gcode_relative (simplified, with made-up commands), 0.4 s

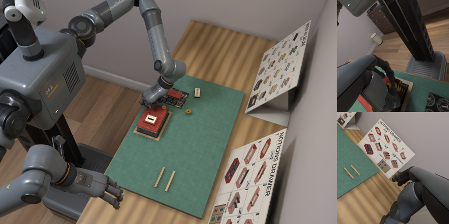R 439 -302 305, -1 0 -100, 97 25 0, 96, tips 17 -13 122, 29 106 123, 6 107 125, -18 107 121. L 371 209 62, 0 1 -100, 63 78 1, 4, tips 17 -31 107, 25 -58 109, 6 -45 63, -14 -43 56. Base. Camera 760 -568 1205, -22 55 -81, 93 38 0

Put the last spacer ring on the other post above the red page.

T2 G91 G1 X0.0 Y0.0 Z0.0 A0.0 B0.0 C0.0 S5.2
T2 M100 (thumb) -0.5 6.1 1.4
T2 M100 (index) 1.0 -6.8 3.0
